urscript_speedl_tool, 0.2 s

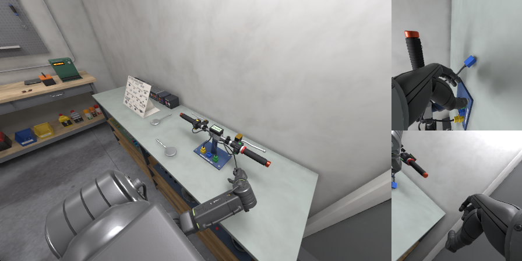R 385 533 16, 30 77 56, 37 -64 67, 31, tips 12 9 91, 13 69 91, 5 36 62, -8 34 55, -18 32 50. L 190 618 365, -39 72 57, -80 4 -60, 36, tips 12 -15 104, 20 -64 106, 5 -63 105, -8 -34 55, -18 -33 49. Base. Head 43 40. Camera 692, 0 64 77, 100 0 0

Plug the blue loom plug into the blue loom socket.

speedl(in_tool([0.000, 0.000, 0.000, 0.00, 0.00, 0.00]), a=5) # right
rq_move(156) # right
set_thumb([0.000, 0.000, 0.000]) # right
set_index([0.000, 0.000, 0.000]) # right
set_middle([0.000, 0.000, 0.000]) # right
set_ring([0.000, 0.000, 0.000]) # right
set_little([0.000, 0.000, 0.000]) # right
speedl(in_tool([0.049, -0.047, -0.020, -0.03, 0.62, -0.16]), a=5) # left
rq_move(140) # left
set_thumb([0.000, 0.000, 0.000]) # left
set_index([0.000, 0.000, 0.000]) # left
set_middle([0.000, 0.000, 0.000]) # left
set_ring([0.000, 0.000, 0.000]) # left
set_little([0.000, 0.000, 0.000]) # left
set_base([0.000, 0.000, 0.00])
set_head([0.00, 0.00])
